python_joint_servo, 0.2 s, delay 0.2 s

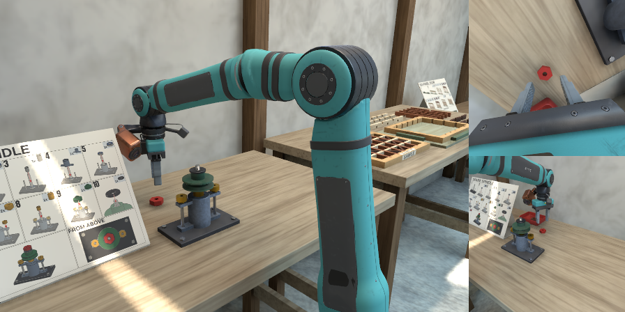R joints -15 4 101 0 75 -59, 668 158 90, 0 0 -100, -96 28 0, 52. Base. Camera -325 541 489, 80 -52 -31, -55 -84 0
arm.servo_j([-0.255, 0.066, 1.763, -0.003, 1.311, -1.033])
arm.gripper.move(0.052)
base.move(0.000, 0.000, 0.000)

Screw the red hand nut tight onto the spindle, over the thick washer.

arm.servo_j([-0.255, 0.096, 1.793, -0.003, 1.252, -1.147])
